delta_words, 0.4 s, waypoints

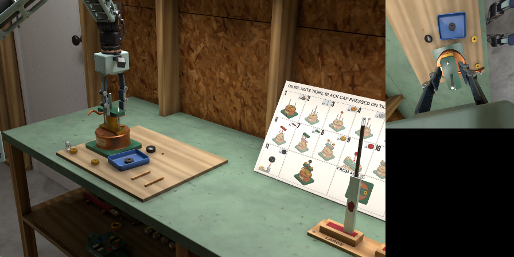R -262 485 1463, -1 100 0, -70 -1 -71, 52. Base. Camera 650, 0 36 93, 100 0 0

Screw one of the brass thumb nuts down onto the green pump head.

R up 16 tipaway 0 B500500500
